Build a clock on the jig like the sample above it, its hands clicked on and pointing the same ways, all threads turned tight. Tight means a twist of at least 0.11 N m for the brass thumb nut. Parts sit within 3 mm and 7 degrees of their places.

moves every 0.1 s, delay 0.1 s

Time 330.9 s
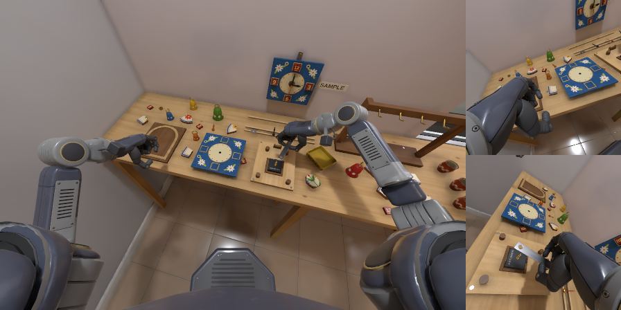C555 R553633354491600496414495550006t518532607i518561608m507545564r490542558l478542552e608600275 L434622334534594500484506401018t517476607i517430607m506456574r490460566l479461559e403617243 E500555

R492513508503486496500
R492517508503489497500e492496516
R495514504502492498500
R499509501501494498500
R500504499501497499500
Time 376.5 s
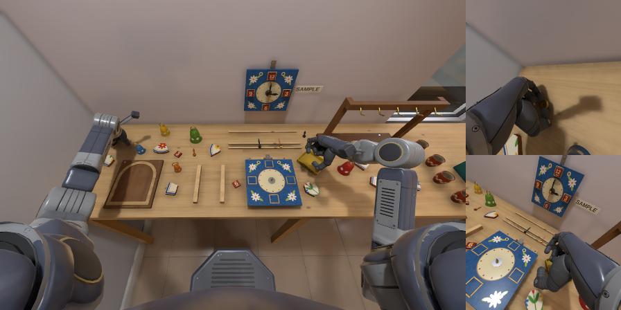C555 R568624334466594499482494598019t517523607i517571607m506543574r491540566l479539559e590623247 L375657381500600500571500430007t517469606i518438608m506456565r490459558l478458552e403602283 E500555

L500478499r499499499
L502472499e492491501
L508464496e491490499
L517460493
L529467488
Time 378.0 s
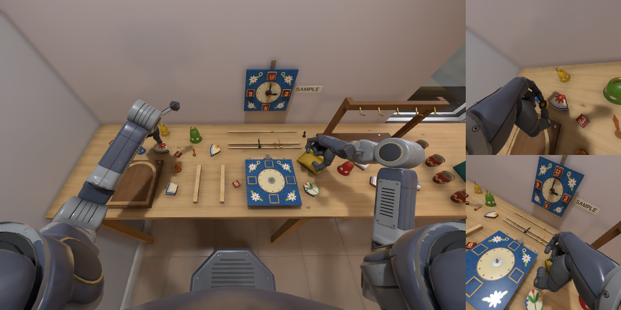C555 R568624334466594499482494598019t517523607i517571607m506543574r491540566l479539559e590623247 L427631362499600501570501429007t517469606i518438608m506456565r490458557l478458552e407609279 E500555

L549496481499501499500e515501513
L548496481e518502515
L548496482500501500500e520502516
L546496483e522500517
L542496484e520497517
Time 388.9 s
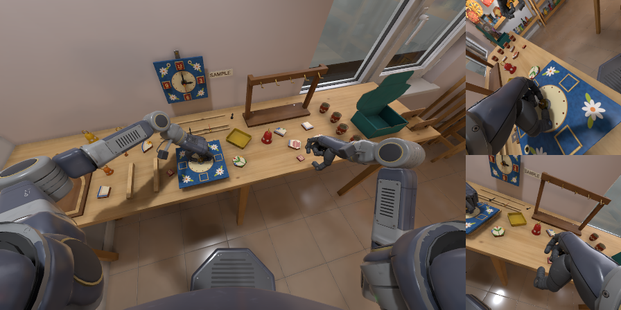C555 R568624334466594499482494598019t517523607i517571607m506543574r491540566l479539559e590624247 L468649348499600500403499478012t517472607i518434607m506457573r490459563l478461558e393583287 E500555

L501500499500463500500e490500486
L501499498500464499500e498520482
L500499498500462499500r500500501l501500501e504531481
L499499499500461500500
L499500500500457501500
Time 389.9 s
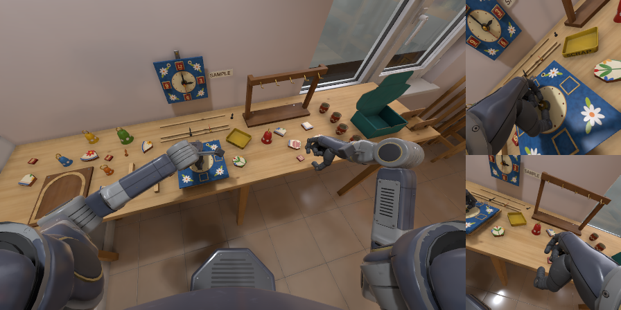C555 R568624334466594499482494598019t517523607i517571607m506543574r491540566l479539559e590623247 L468649348501600500531500405011t517472606i518435608m506457574r490459566l479461560e412612282 E500555

L500501497499463501500t501492497i501507497m500500497r500500497l500500497
Lt501491497i501507497m500500497r500500497l501500497
L499500499499515501500t501492497i501507497m500500497r500500497l501500497
L499500500500541501500t501492497i501508497m500500497r500500497e465491483
L498501500500552500500m500500497l500500498
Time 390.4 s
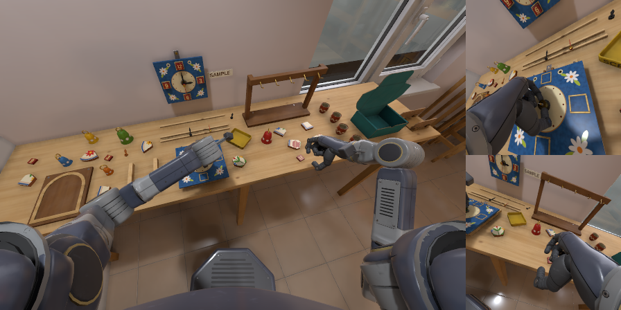C555 R568624334466594499482494598019t517523607i517571607m506543574r491540566l479539559e590623247 L468649347501600500560499420007t518469606i518437607m506457570r490460563l479461557e418613285 E500555

L498501500500555500500t500492497m500500497r500500497l500500498e454477479
L499501500499555500500m500500497l500499498
L500502499499553500500e462459498
L500502499500547500500m500500497r500499497l500499498
L500501499500541499500
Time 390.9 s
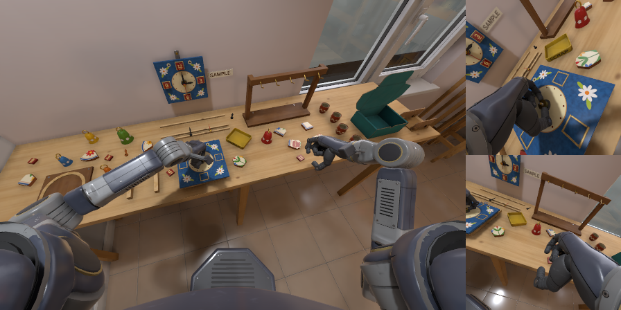C555 R568624334466594499482494598019t517523607i517571607m506543574r491540566l479539559e590623247 L468649348499600499464499407007t518468606i518437607m506457566r490460559l479460553e395598277 E500555

L500501499499537499500
L500501499499535500500m500499499r500499499l500499499
L500501500500535500500
L500500500500536500500i502509497m500498499r499499499
L500500500500540500500
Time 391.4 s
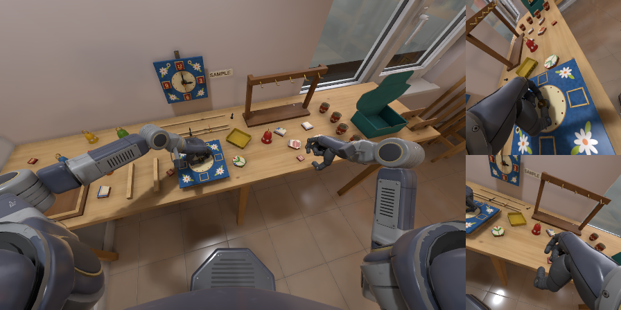C555 R568624334466594499482494598019t517523607i517571607m506543574r491540566l479539559e590623247 L468650348499600500412499452006t518467605i518437607m506456563r490458557l478459551e391585284 E500555

L501500500500547500500
L501500499499552499500t499496499i500505498r500499500e532497536
L501500499499554500500t500499500i499500500m500501500r501500500
L501500499499545500500t500501500i499498500
L501500499499523500500t500503500i500498500
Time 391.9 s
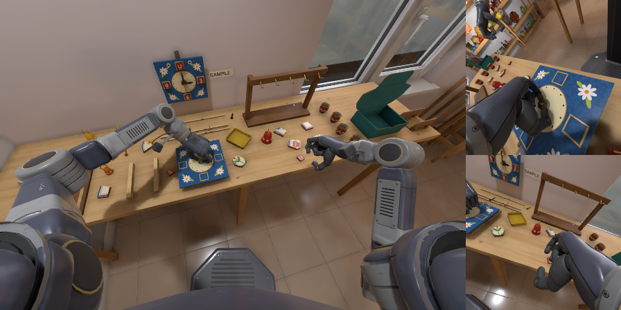C555 R568624334466594499482494598019t517523607i517571607m506543574r491540566l479539559e590623247 L469650348499600501408499538007t518468606i518437607m506455562r490458556l478458551e405585299 E500555

hold
L500499498500501500500
hold
Lt500501500m500501505r499500503l501502502
Lm500502507r499501504l501503503
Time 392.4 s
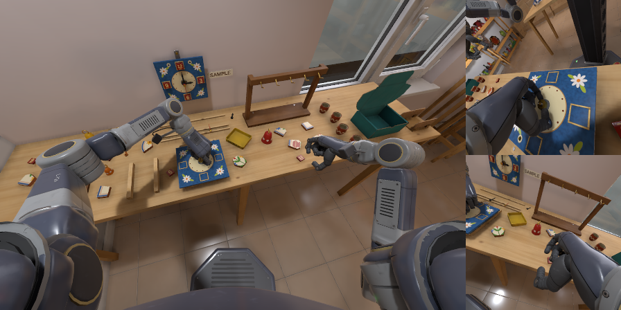C555 R568624334466594499482494598019t517523607i517571607m506543574r491540566l479539559e590624247 L469650348500600500417500556011t518471606i518435607m506456563r491458556l478458551e410584303 E500555

Lt500501500i500499500m500501509r500503505l500502505
Lt500501501m500500506r500501506
Lm500499504l500500503
Lm500499503r500499503
Lr500500502l501500502
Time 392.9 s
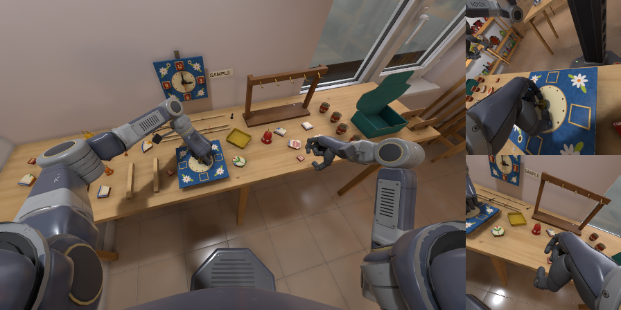C555 R568624334466594499482494598019t517523607i517571607m506543574r491540566l479539559e590623247 L469650348500600500417500556012t518472607i518434607m506457573r490460564l478461557e410584303 E500555

hold
L500500499500497500500l500500502
L500500499500479500500r500500501e483502486
L499500499501458500500l500500501
L498499498501448500500e464507464
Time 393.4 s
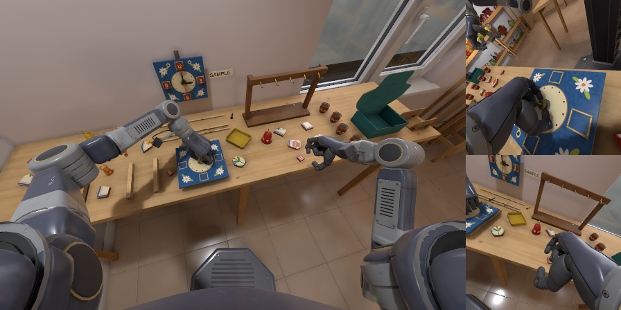C555 R568624334466594499482494598019t517523607i517571607m506543574r491540566l479539559e590624246 L469650348499600500407499537012t518472607i518434607m506456574r490460566l478461559e407584300 E500555

L498499498500448500500
L499499499500452500500e476496474
L500499499500458499500
L500499499500462499500e490505482
L500500498500462500500e500526478
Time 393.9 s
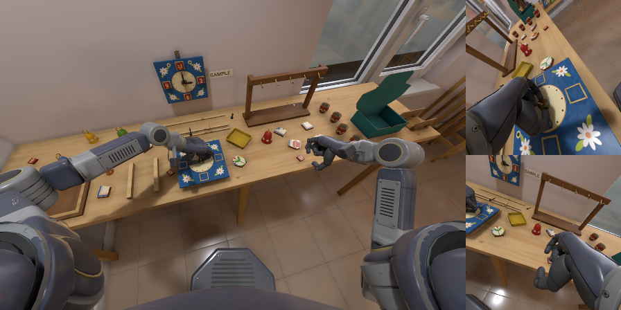C555 R568624334466594499482494598019t517523607i517571607m506543574r491540566l479539559e590623247 L468650348499600499416499445012t518472607i518434607m506456574r490460566l478461559e391586282 E500555

L500499498500461500500e507534480
L499499499501459500500
L499499500501454501500
L500499500500449501500
L499500499500446501500e541535508
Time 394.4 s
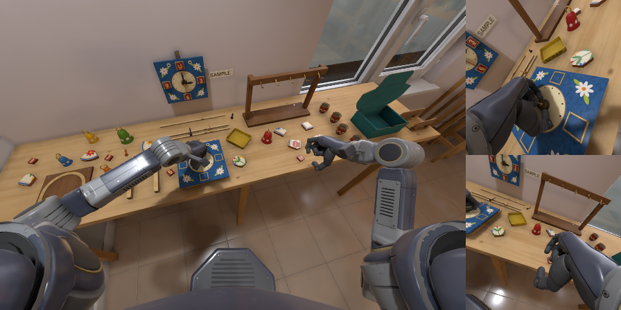C555 R568624334466594499482494598019t517523607i517571607m506543574r491540566l479539559e590623247 L469650348501600499484500401012t518472607i518434607m506456574r490460566l478461559e401606275 E500555

L499501499500445501500t500496500i500504501
L499501498500444501500t500498499i500501500r500500499e548518525
L500501497500448501500t500495498i500504498m500500498r500500498l501500498
L500500498500467501500t501492497i501506497m500500497r500500497l501500497
L499500498499491501500t501491497i501507497m500500497r500500497
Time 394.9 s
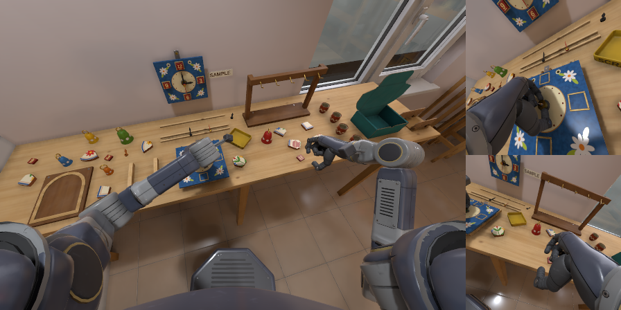C555 R568624334466594499482494598019t517523607i517571607m506543574r491540566l479539559e590623247 L469650347501600501565500424009t518469606i518436607m506456573r490460565l479461558e419615283 E500555

L498500498499521501500i501507497m500500497r500500497l501500497e482496492
L498500499499544501500t500492497i501508497m500500497r500500497
L498500499500554500500m500500497r500500497l501499498e454486476
L498500500500556500500m500500497r500500497l500500498
L498500500500555500500m500500497l500500498e456468488
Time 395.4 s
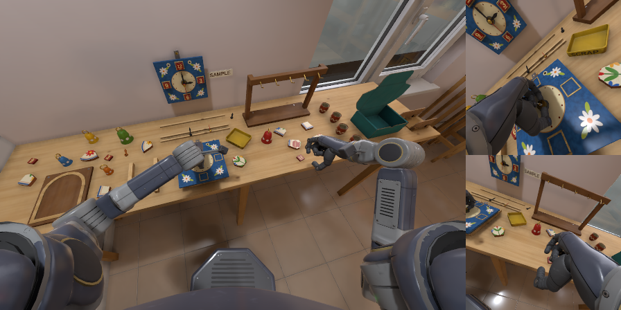C555 R568624334466594499482494598019t517523607i517571607m506543574r491540566l479539559e590623247 L469650348500600500511500401006t518467606i518437607m506456568r490460561l480461555e409612278 E500555

L499501500500553500500t500493497i501507497m500500497r500499497l500500498
L499501500500547499500t500494498i501506498m500500497l500499498
L498500500499542499500t500495498i501505498m500500497
L498500501500539499500m500499498r499499499l500499499
L499500502500538499500t500496498i501504498m500499498r499499499l500499499
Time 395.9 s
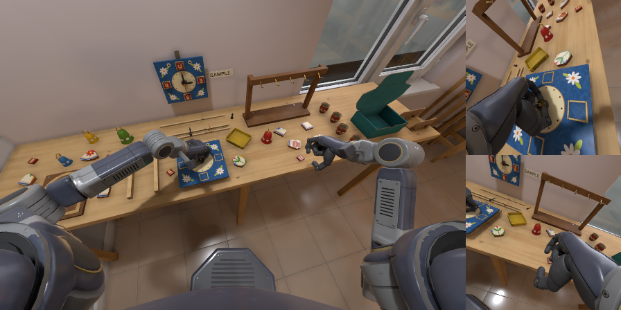C555 R568624334466594499482494598019t517523607i517571607m506543574r491540566l479539559e590623247 L469650348499600499424499435006t518468606i518438607m507456563r490459557l479460552e391590280 E500555

L499500502500538500500i500504499
L500500501500540499500i500503499r500499499l500499499
L500500501500545499500l500499500
L501500501500551499500t499497499e528495535
L502500501500554499500t500499500i500501500
